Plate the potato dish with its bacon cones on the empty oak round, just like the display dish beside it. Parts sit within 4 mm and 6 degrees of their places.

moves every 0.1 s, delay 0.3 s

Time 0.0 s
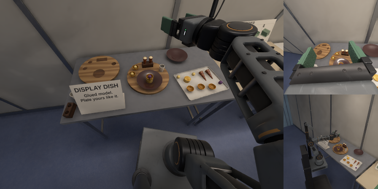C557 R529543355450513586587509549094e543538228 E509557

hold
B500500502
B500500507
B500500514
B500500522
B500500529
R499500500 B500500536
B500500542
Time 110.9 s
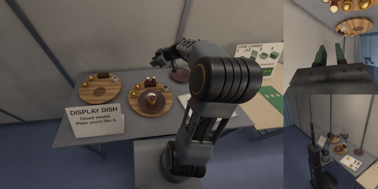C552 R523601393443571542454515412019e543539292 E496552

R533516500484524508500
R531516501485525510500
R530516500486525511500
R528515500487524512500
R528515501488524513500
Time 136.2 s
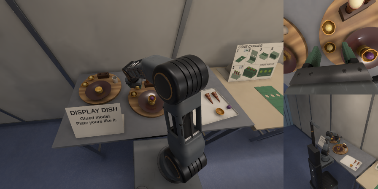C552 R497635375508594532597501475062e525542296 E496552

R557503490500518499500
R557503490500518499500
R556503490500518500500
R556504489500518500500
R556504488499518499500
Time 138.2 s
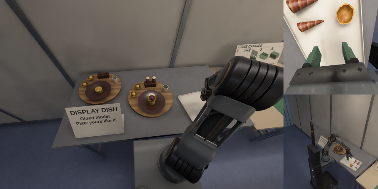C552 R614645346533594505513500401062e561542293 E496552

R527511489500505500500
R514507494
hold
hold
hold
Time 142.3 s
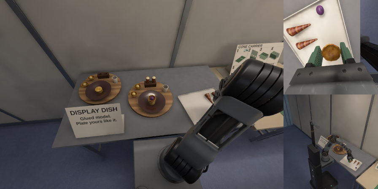C552 R618639341534594504512500401052e559540288 E496552

R445490511500488501500
R445492511500487501500
R445493510500486501500
R444493511500486501500
R444494511500485500500
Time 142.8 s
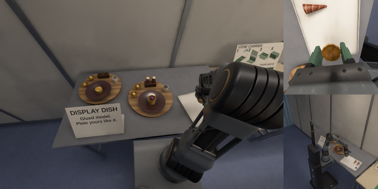C552 R590633347532594512533500406052e546536279 E496552

R444495511500485500500
R444495511500484501500
R444495511499484501500
R444496511499484501500
R443497512500483501500
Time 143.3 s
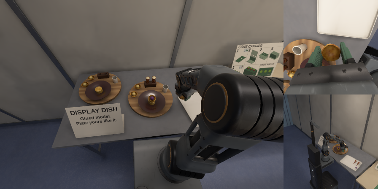C552 R560629352528594520558500418052e541535273 E496552

R443497512500483501500
R443498511500483501500
R443498511500483501500
R443498511500483501500
R443498511500484501500
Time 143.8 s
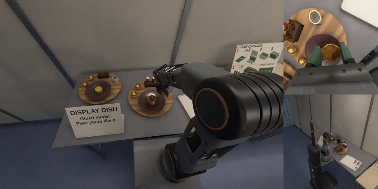C552 R530627358521594526579499439052e538535275 E496552

R443499511500484501500
R443499511500483501500
R442499511500484501500
R442500511500484501500
R443501511500485501500
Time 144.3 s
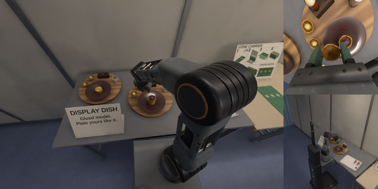C552 R500626363512594531594499466052e530537283 E496552

R443501510500485500500
R443501510500486500500
R442501511501486501500
R443502511501487501500
R443502510500487501500
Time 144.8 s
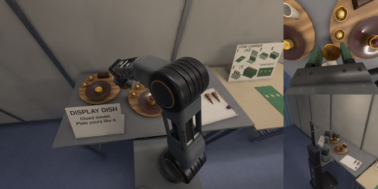C552 R470626368503594533600499492052e517543293 E496552

R443503510500488501500
R443504510500489501500
R444506510500490501500
R447507510500491500500
R458509508501494500500
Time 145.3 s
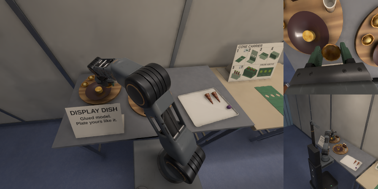C552 R440627374495594533599500515052e501555302 E496552

R471510505501496501500
R485507503
R495503502
R499500501
hold
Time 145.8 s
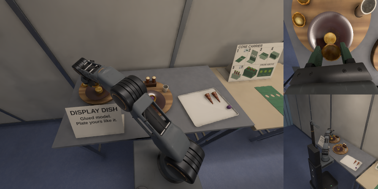C552 R421631377492594532597500525052e490570308 E496552

hold
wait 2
R499507505
R498514510
R497521512
R497522511
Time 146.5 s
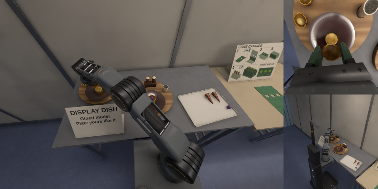C552 R421631377492594533597500525052e489572308 E496552

R498519507
R499514503
R500510501
R500508500
R500506500
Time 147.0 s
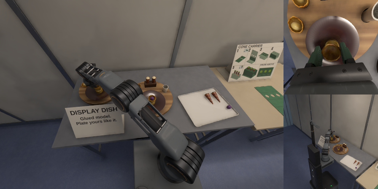C552 R420641382492594532597500525052e487579312 E496552

hold
hold
R500500500500499500509
hold
hold
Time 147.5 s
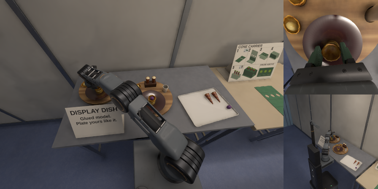C552 R419644382492594532597500525052e486580312 E496552

hold
hold
hold
hold
hold
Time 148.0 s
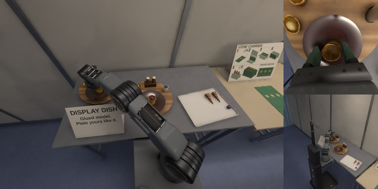C552 R419644382491594532597500525061e487580312 E496552

R501489499
R503477497
R513469495501502500500
R526470494500504500483
R540478493500505500500
R550488492500506500500
R555494492500507500500
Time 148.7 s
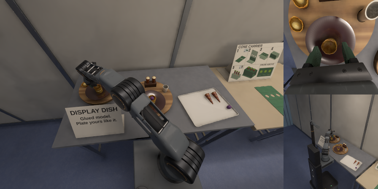C552 R425633380492594533597500523061e491570309 E496552

R555497492500508500500
R555499492500509500500
R555499492500510499500
R555500493499510499500
R555501493499510499500
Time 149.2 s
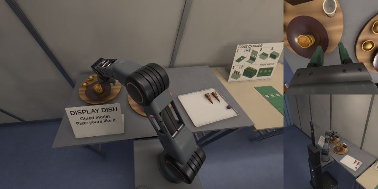C552 R453630376496594535600501510044e508551301 E496552

R555501493500511500500
R556501492500511500500
R556502493500511499500
R555502493500512499500
R555502493500512499500
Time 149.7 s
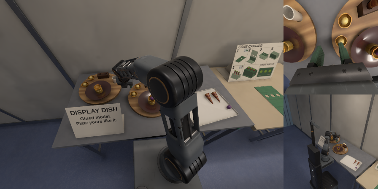C552 R482630372502594534600501491044e522542293 E496552

R555503493500513499500
R555503493500513499500
R555503492500513500500
R555503492500513500500
R556503493500513499500
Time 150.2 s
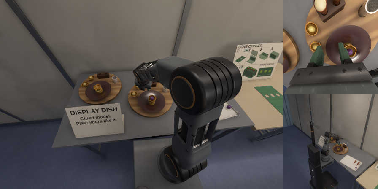C552 R512631368510594533595500469044e532538286 E496552

R555504493500513499500
R555504493500513499500
R556504493500513499500
R556504493500513499500
R556504492500513499500
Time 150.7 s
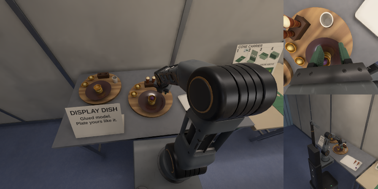C552 R541633363518594530585501447044e539536281 E496552

R555504493500513499500
R556504493500512499500
R556505493500512499500
R556505493500512499500
R555505493500512499500
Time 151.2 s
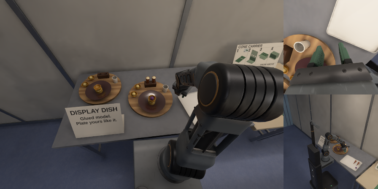C552 R571636359525594525570501429044e544536282 E496552

R556505493500512499500
R556506493500511499500
R556507493500510499500
R556507493500510499500
R556506493500510499500
